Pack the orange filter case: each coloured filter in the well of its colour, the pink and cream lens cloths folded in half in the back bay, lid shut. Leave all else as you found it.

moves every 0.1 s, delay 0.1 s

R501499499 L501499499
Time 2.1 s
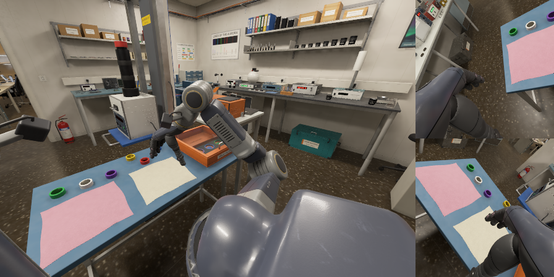C526 R469570357500600500408500540096t515488623i521606624m504606625r487607622l472604602e548573346 L420561284500600500592500460096t515512623i521394624m504394625r487393622l472396602e485571257 E433526

E508504
L500500498 E530515
R500499498 L500500498 E561530
E594546
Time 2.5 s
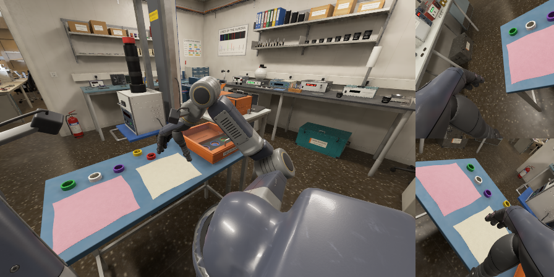C529 R483569360500600500413500549096t515488623i521606624m504606625r487607622l472604602e561572340 L427560292500600500587500451096t515512623i521394624m504394625r487393622l472396602e489570259 E439529

E621559
E639567
E645570
E639567
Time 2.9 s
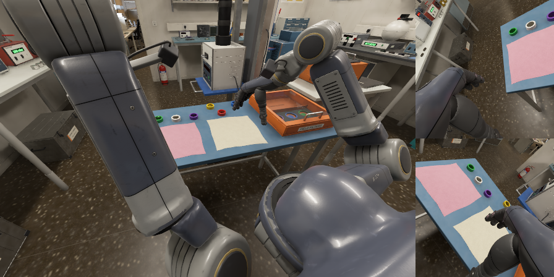C545 R556564352500600500453500588096t515488623i521606624m504606625r487607622l472604602e611566294 L473554325500600500547500412096t515512623i521394624m504394625r487393622l472396602e507565263 E472544

E621559
E594545
E559528
hold
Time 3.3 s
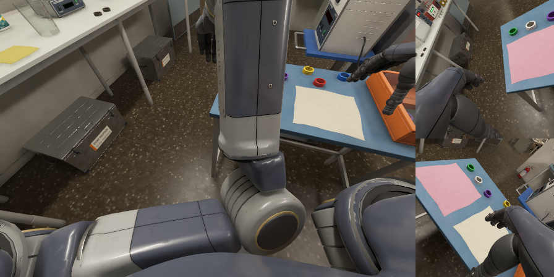C557 R604559318500600500496500600096t515488623i521606624m504606625r487607622l472604602e628562242 L517550331500600500504500400096t515512623i521394624m504394625r487393622l472396602e521561260 E498557

hold
hold
hold
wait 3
R499497499 L499497499
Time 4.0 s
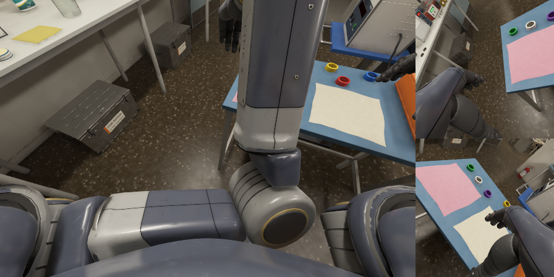C558 R607559314500600500500500600096t515488623i521606624m504606625r487607622l472604602e629561237 L521550330500600500500500400096t515512623i521394624m504394625r487393622l472396602e523560260 E500558

R499493499e500494500 L499493499e500494500
R499487499e500489499 L499488499e500488499
R499482499e500484499 L499483498e500483499
R499478499e500480500 L498478498e500479500
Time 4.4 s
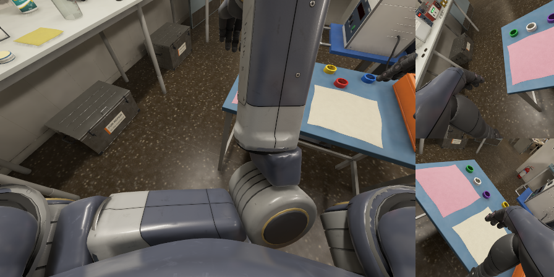C558 R607559314500600500500500600096t515488623i521606624m504606625r487607622l472604602e628562237 L521550330500600500500500400096t515512623i521394624m504394625r487393622l472396602e522560260 E500558

R499475499e500477501 L498474499e500476501
R499471499e500474502 L499471499e500473502
R499472499e500475501 L499473499e500474501
R498476498e500478500 L499477499e500477500
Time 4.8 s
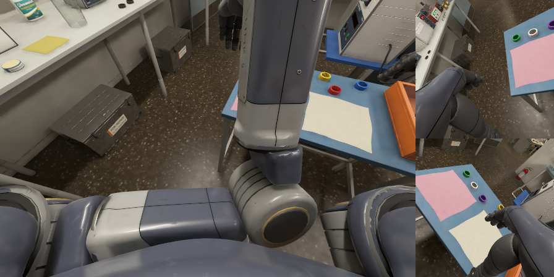C558 R607557314500600500500500600096t515488623i521606624m504606625r487607622l472604602e629560237 L521548330500600500500500400096t515512623i521394624m504394625r487393622l472396602e522559260 E500558

R498477498e500478500 L499477499e500478500
R499480499e500481499 L499480499e500481500
R499481499e500482500 L499480499e500481500
R499482499e500484500 L499482499e500483500
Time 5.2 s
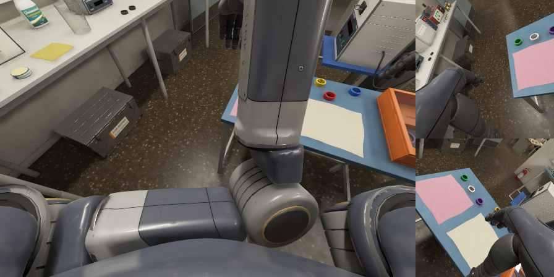C558 R607557314500600500500500600096t515488623i521606624m504606625r487607622l472604602e629560237 L521548330500600500500500400096t515512623i521394624m504394625r487393622l472396602e522558260 E500558

R499480499e500482500 L499481499e500482500
R499478499e500479500 L498478499e500479500
R499479499e500481500 L498479498e500480500
R499480498e499481499 L499480498e501480499
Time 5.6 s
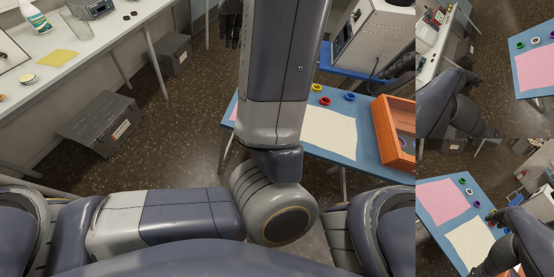C558 R607557314500600500500500600096t515488623i521606624m504606625r487607622l472604602e629561237 L521548330500600500500500400096t515512623i521394624m504394625r487393622l472396602e522560260 E500558

R498479499e500480499 L499479499e500480499
R499477499e500478500 L499478499e500478500
R499478499e500480500 L498479499e500479500
R499477499e500479500 L499478499e500479500
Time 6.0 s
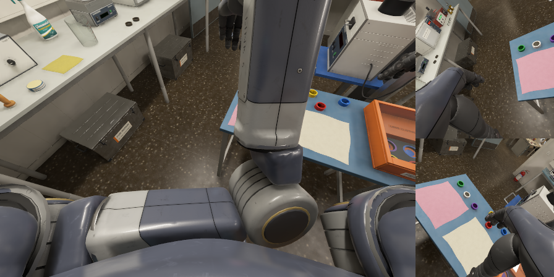C558 R607558314500600500500500600096t515488623i521606624m504606625r487607622l472604602e628560237 L521548330500600500500500400096t515512623i521394624m504394625r487393622l472396602e522559260 E500558

R498478499e500480500 L499478499e500479500
R498482498e499482498 L499482498e501481499
R499487498e500488498 L498488498e500487498
R499492499e500494499 L498493499e500494500
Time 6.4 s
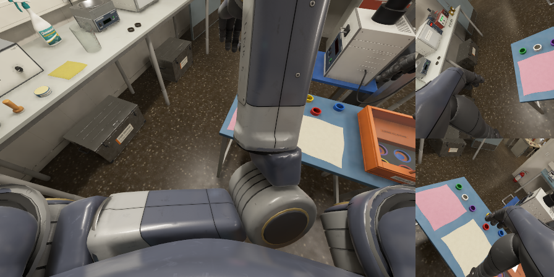C558 R607559314500600500500500600096t515488623i521606624m504606625r487607622l472604602e628561237 L521550330500600500500500400096t515512623i521394624m504394625r487393622l472396602e523560259 E500558

L499497499
hold
R499499499
hold
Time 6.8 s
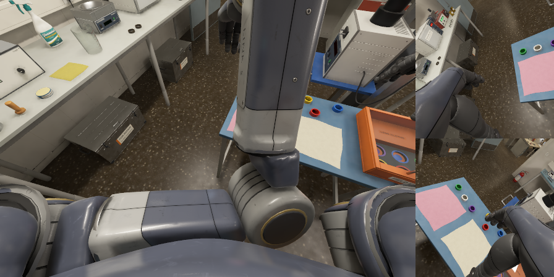C558 R607560314500600500500500600096t515488623i521606624m504606625r487607622l472604602e628562237 L521550330500600500500500400096t515512623i521394624m504394625r487393622l472396602e522561260 E500558

hold
B501499499
B502495497
B505488495
B508481492
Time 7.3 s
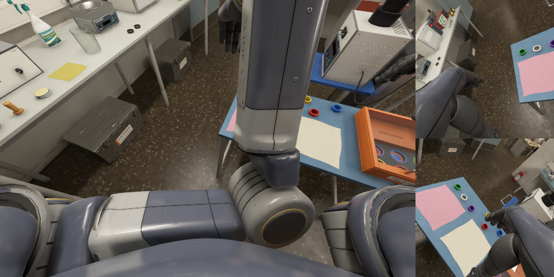C558 R608559314500600500500500600096t515488623i521606624m504606625r487607622l472604602e630562237 L521550330500600500500500400096t515512623i521394624m504394625r487393622l472396602e524561260 E500558

B511475488
B513470485
B516464483
B518459481
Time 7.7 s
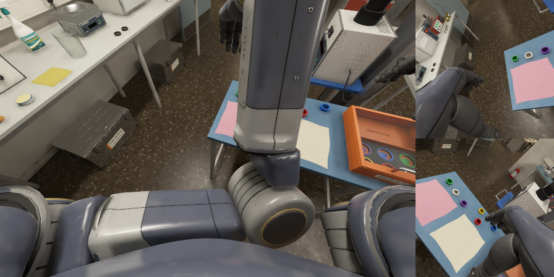C558 R608560314500600500500500600096t515488623i521606624m504606625r487607622l472604602e629562237 L521550330500600500500500400096t515512623i521394624m504394625r487393622l472396602e523561260 E500558

B519454479
B521450477
B522447475
B523445473
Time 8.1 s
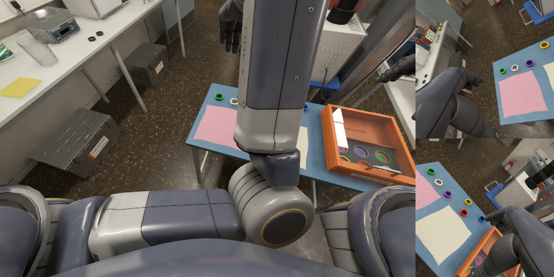C558 R608560314500600500500500600096t515488623i521606624m504606625r487607622l472604602e629562237 L521550330500600500500500400096t515512623i521394624m504394625r487393622l472396602e523561260 E500558

B524442472
B525441472
B525440472
B525440472
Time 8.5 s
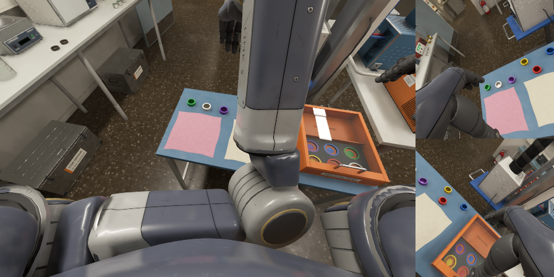C558 R607560314500600500500500600096t515488623i521606624m504606625r487607622l472604602e628562236 L521550330500600500500500400096t515512623i521394624m504394625r487393622l472396602e522561259 E500558

B525441472
B524443473
B523446474
B522449476
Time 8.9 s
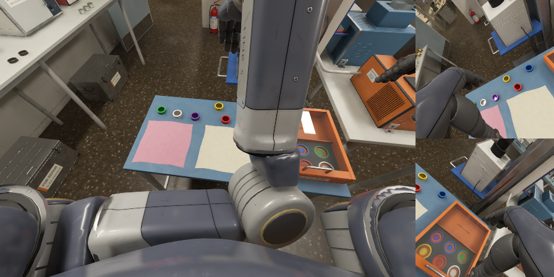C558 R607560314499600500500500600096t515488623i521606624m504606625r487607622l472604602e628562236 L521550330500600500500500400096t515512623i521394624m504394625r487393622l472396602e522561259 E500558

B521452477
B519456479
B517460481
B514466484
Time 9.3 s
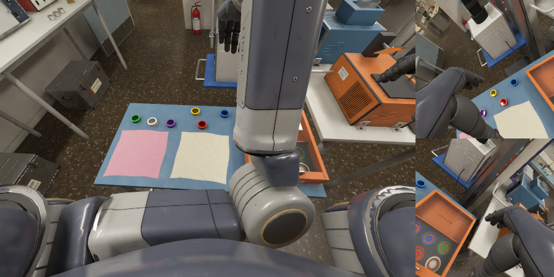C558 R607560314500600500500500600096t515488623i521606624m504606625r487607622l472604602e628562236 L521550330500600500500500400096t515512623i521394624m504394625r487393622l472396602e522561259 E500558

B512472487
B510478490
B507484492
B504490495
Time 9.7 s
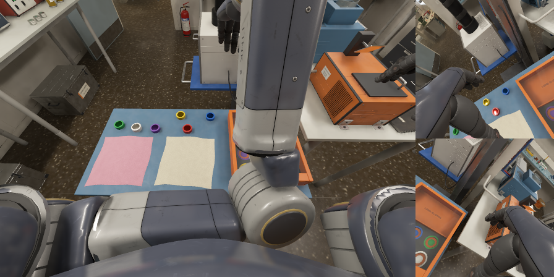C558 R607560314499600500500500600096t515488623i521606624m504606625r487607622l472604602e628562236 L520550330500600500500500400096t515512623i521394624m504394625r487393622l472396602e522561259 E500558

hold
hold
hold
hold
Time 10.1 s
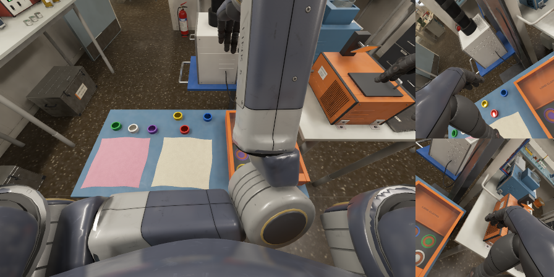C558 R607559314500600500500500600096t515488623i521606624m504606625r487607622l472604602e629562237 L521550330500600500500500400096t515512623i521394624m504394625r487393622l472396602e523561260 E500558

hold
hold
L499499499
L497497500501500500500
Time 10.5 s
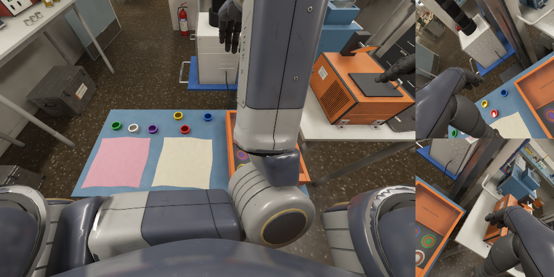C558 R607560314500600500500500600096t515488623i521606624m504606625r487607622l472604602e628562237 L521550330500600500500500400096t515512623i521394624m504394625r487393622l472396602e522561260 E500558

L495494504503499499500e499502505
L493492508506499499500e497506512
L492489511508498499500e496507515
L491486513509498499500e495506517
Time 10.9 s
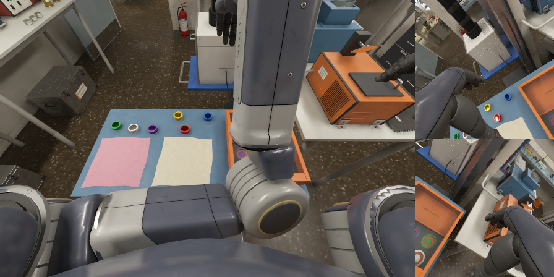C558 R607559314500600500500500600096t515488623i521606624m504606625r487607622l472604602e628562237 L519547334501600508502508400096t515512623i521394624m504394625r487393622l472396602e521562264 E500558

L490484515511498500500e493509521
L489481517513498501500e490511526
L488479517514499501500e487511530
L488479517516500502500e485513530
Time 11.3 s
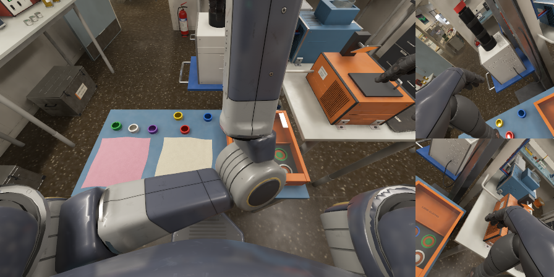C558 R607560314500600500500500600096t515488623i521606624m504606625r487607622l472604602e628562237 L515539342499597526504526404096t515512623i521394624m504394625r487393622l472396602e517566275 E500558

L489479517517500504500e482514531
L491479516517501505500e477515534
L493481516517502507500e473515535
L496486515516503509500e469516534
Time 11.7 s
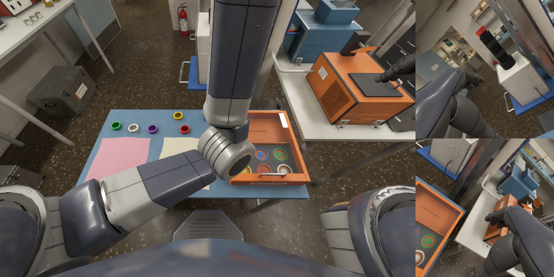C558 R607559314500600500500500600096t515488623i521606624m504606625r487607622l472604602e628562237 L511529351492586550499550413096t515512623i521394624m504394625r487393622l472396602e507573290 E500558

L500492514515504511500e465517533
L503499513513506513500e461518531
L506508513511507515500e457517529
L507518513508508516500e455517525
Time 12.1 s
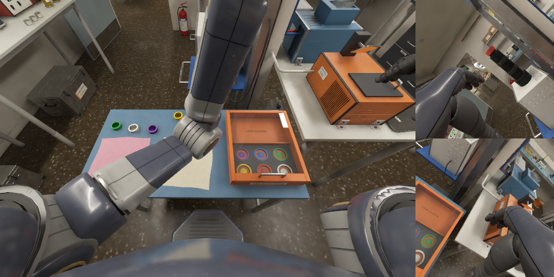C558 R607560314500600500500500600096t515488623i521606624m504606625r487607622l472604602e628562236 L513529358481572567481564426096t515512623i521394624m504394625r487393622l472396602e490580303 E500558

L508530514504509518500e452517521
L507542514501510518500e450516517
L504555513497510518500e447517513
L501566510493510518500e448516508
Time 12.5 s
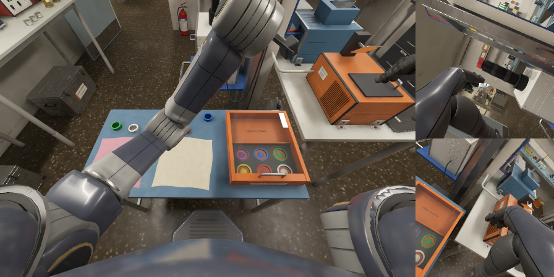C558 R607560314500600500500500600096t515488623i521606624m504606625r487607622l472604602e628562236 L516546365472563572453557432096t515512623i521394624m504394625r487393622l472396602e468588311 E500558

L496575507489510517500e448514503
L487580503485509514500e448514499
L477578500482506508500e448512495
L467566498482502501500e450509492
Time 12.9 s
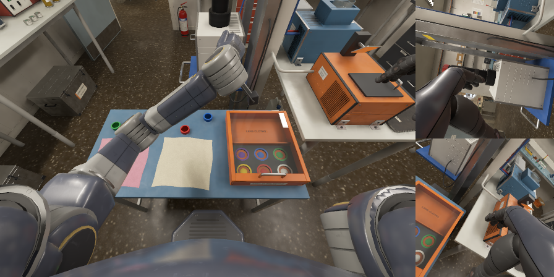C558 R607560314500600500500500600096t515488623i521606624m504606625r487607622l472604602e629562236 L510581367466571562435530430096t515512623i521394624m504394625r487393622l472396602e445594311 E500558

L461550497483497494500e453508489
L458538495484494490500e457505487
L459531493485492489500e460503486
L462528491486491488500e463502484
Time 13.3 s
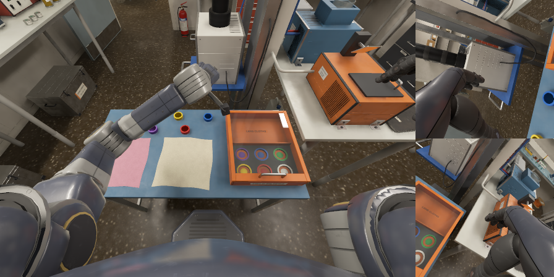C558 R608559314500600500500500600096t515488623i521606624m504606625r487607622l472604602e629562236 L494601364472587540444519420096t515512623i521394624m504394625r487393622l472396602e426597305 E500558

L466525489486491488500e467502483
L469522487487491489500e471502482
L472519485488491490500e474502482
L476516485490492491500e477502482
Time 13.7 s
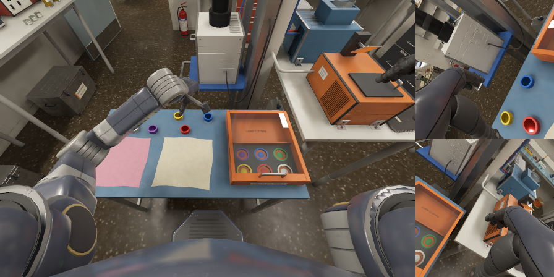C558 R608559314500600500500500600096t515488623i521606624m504606625r487607622l472604602e629562236 L481612358484597519458511410096t515512623i521394624m504394625r487393622l472396602e412598297 E500558

L480514485491492491500e481502483
L483512486491493492500e484502485
L485510488493494493500e487501487
L488508489494495494500e489501488
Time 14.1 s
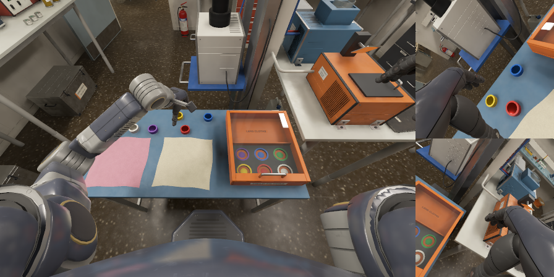C558 R608559314500600500500500600096t515488623i521606624m504606625r487607622l472604602e629562236 L474617352495600506469504405096t515512623i521394624m504394625r487393622l472396602e405599290 E500558

L492505491495496496500e492500492
L494503493497497497500e495500494
L496502496498499498500
hold
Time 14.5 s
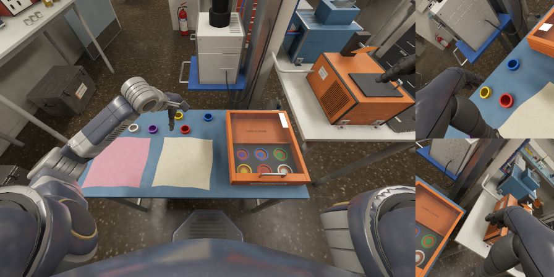C558 R608559314500600500500500600096t515488623i521606624m504606625r487607622l472604602e629562236 L471619349500600500473500404096t515512623i521394624m504394625r487393622l472396602e402599286 E500558

hold
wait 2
L499499498
L498499498
L498499498
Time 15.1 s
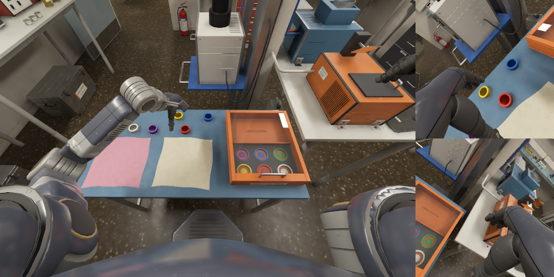C558 R608559314500600500500500600096t515488623i521606624m504606625r487607622l472604602e629562236 L471619349500600500473500404096t515512623i521394624m504394625r487393622l472396602e402599286 E500558

hold
hold
R491510497498500500500
R481523496496500500500
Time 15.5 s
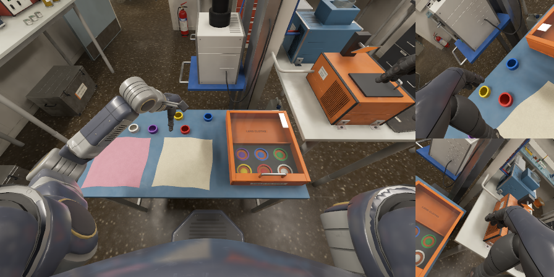C558 R606561314500600499500501600096t515488623i521606624m504606625r487607622l472604602e629563236 L471619349500600500473500404096t515512623i521394624m504394625r487393622l472396602e402599286 E500558

R474533495495500500500
R469539494494500500500e498513502
R467542493493500500500e498512503
R467542493492500500500e499512507
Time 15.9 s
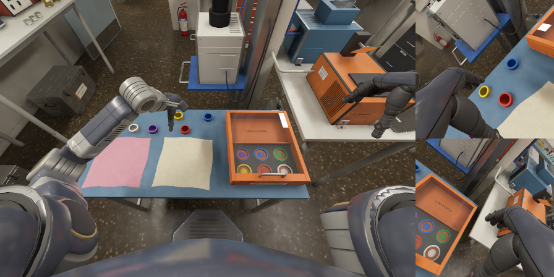C558 R594578311500599489501511599096t515488623i521606624m504606625r487607622l472604602e628569237 L471619349500600500473500404096t515512623i521394624m504394625r487393622l472396602e402600286 E500558

R467543493493500500500e498511509
R467543493493500500500
R467542493493500500500
R467542494493500500500
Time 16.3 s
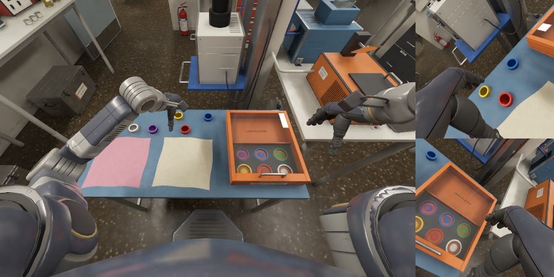C558 R580597308500597478501522597096t515488623i521606624m504606625r487607622l472604602e628575242 L471619349500600500473500404096t515512623i521394624m504394625r487393622l472396602e402599286 E500558

R468542494493500500500
R468541494493500500500e497512522
R473535494495500500500
R479526495496500500500
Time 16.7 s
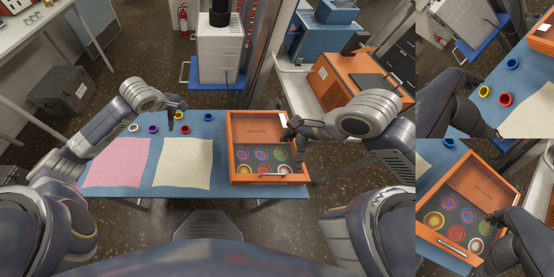C558 R566615306500595468501532595096t515488623i521606624m504606625r487607622l472604602e626580251 L471619349500600500473500404096t515512623i521394624m504394625r487393622l472396602e402599286 E500558

R488514497
hold
hold
hold
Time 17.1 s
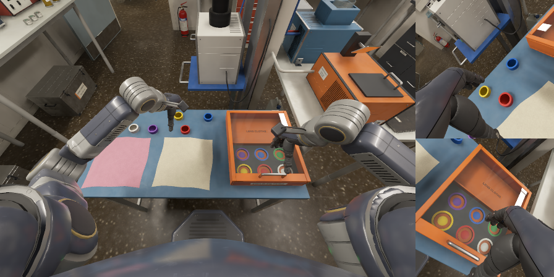C558 R563619305500594466501534594096t515488623i521606624m504606625r487607622l472604602e625582253 L471619349500600500473500404096t515512623i521394624m504394625r487393622l472396602e402600286 E500558

hold
hold
R499499498
hold
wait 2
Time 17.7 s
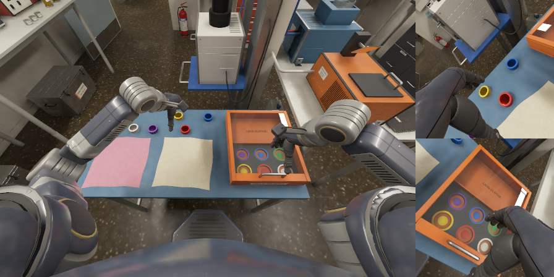C558 R563618305500594466501534594096t515488623i521606624m504606625r487607622l472604602e625582253 L471619349500600500473500404096t515512623i521394624m504394625r487393622l472396602e402599286 E500558

hold
Li501500500r500508501l500501501
Li502500500m501500500r500538496l502520507
Li502500500m502500500r502563471l505552498
Lr502553450l507562471
Lr502525452l505540452
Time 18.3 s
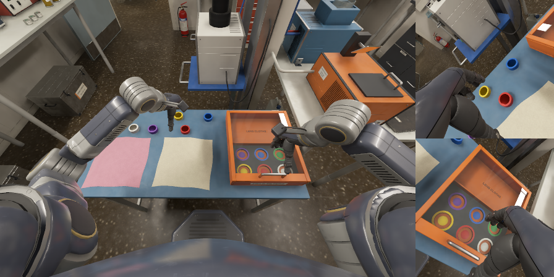C558 R563618305500594466501534594096t515488623i521606624m504606625r487607622l472604602e625582253 L471619349500600500473500404096t515512623i523394624m505394625r488448605l475436607e402599286 E500558

Lr501504474l502513464
Ll500500483
Lr500500498
Lr500500498l500499497
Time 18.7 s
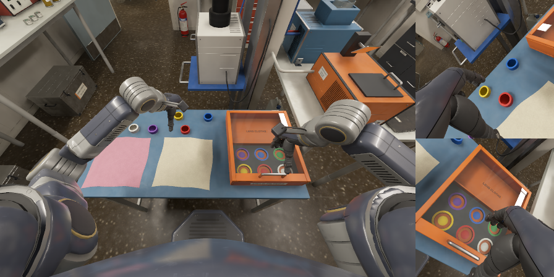C558 R563618305500594466501534594096t515488623i521606624m504606625r487607622l472604602e625582253 L471619349500600500473500404096t515512623i523394624m506394625r490460568l478462563e402599286 E500558

Ri501500500r500492501l500499501
Ri502500500m501500500r500462496l502480507
Rm502500500r502437471l505448498
Ri502500500m502500500r502447450l507438471
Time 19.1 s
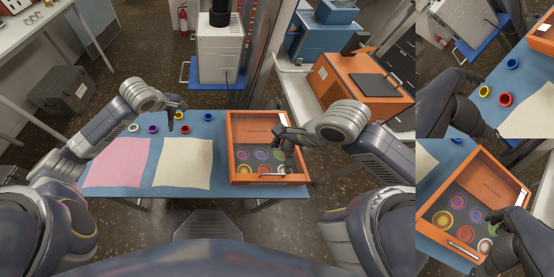C558 R563618305500594466501534594096t515488623i522605624m505606625r487580621l473591608e625582253 L471619349500600500473500404096t515512623i523394624m506394625r490460566l478461560e402599286 E500558

Rr502475452l505460452
Rr501496474l502487464
Rl500500483
Rr500500498
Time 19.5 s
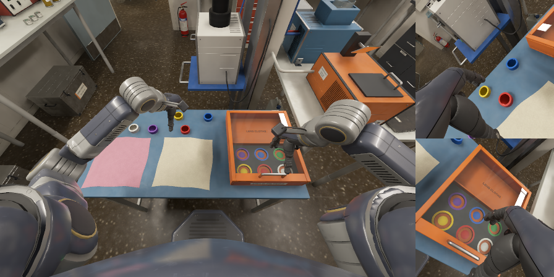C558 R563618305500594466501534594096t515488623i524605624m506606625r490540568l478538563e625582253 L471619349500600500473500404096t515512623i523394624m506394625r490460566l478461560e402599286 E500558

R500503498t500508501i500489501m500492500r500500498l500501497
R499508496t500512501i500485501m500488500
R499514494t500512501i500487500m500488500
R499519493t500512500i500489500m500488500
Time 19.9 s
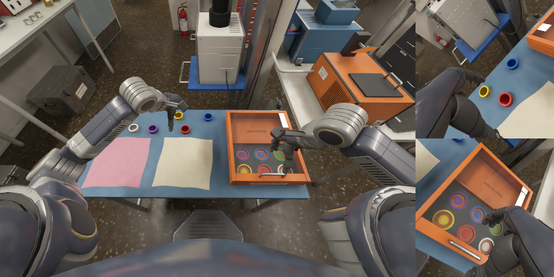C558 R563622304500594466501534594079t515499624i524591625m506595625r490540566l478539560e625584251 L471619349500600500473500404096t515512623i523394624m506394625r490460566l478461560e402599286 E500558

R498522493t500513500i500488500m500488500
R498523493t500512500i500488500m500488500
R499522493t500512500i500488500m500488500e498506488
R499520492t500511500i500489500m500488500
